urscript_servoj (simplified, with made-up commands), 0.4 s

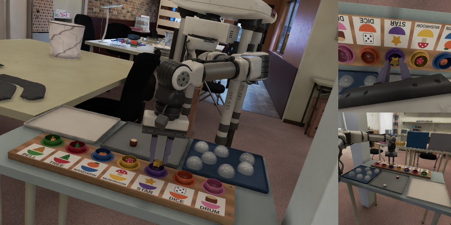R joints -56 100 97 82 -101 -84 -57, 809 151 62, 0 0 -100, 52 -86 0, 25. Torso joints 511. Base. Camera 1405 417 411, -87 -38 -32, -45 88 17
servoj([-0.9737, 1.7406, 1.6899, 1.4360, -1.7563, -1.4745, -0.9862])
rq_move(198)
set_torso([0.511])
set_base([0.000, 0.000, 0.0000])

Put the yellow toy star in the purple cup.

servoj([-0.9743, 1.7276, 1.6970, 1.4389, -1.7427, -1.4643, -0.9876])
rq_move(200)
set_base([0.000, 0.000, -0.0001])
